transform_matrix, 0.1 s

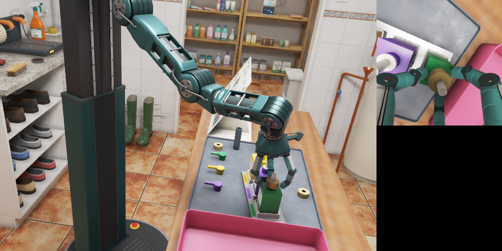R 642 -15 129, 18 0 -98, 47 -88 9, 45, tips 0 -31 152, 27 16 152, -27 15 152. Base. Camera 885 -862 692, -49 76 -44, 82 57 7
matrix: 0.866 0.467 0.180 0.642 0.475 -0.880 -0.002 -0.015 0.158 0.088 -0.984 0.129; gripper: 0.045; thumb: 0.000 -0.031 0.152; index: 0.027 0.016 0.152; middle: -0.027 0.015 0.152
base: 0.000 0.000 0.000

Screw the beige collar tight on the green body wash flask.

matrix: 0.904 0.388 0.180 0.643 0.398 -0.917 -0.018 -0.015 0.158 0.088 -0.984 0.129; gripper: 0.034; thumb: 0.000 -0.024 0.152; index: 0.020 0.012 0.152; middle: -0.020 0.011 0.152
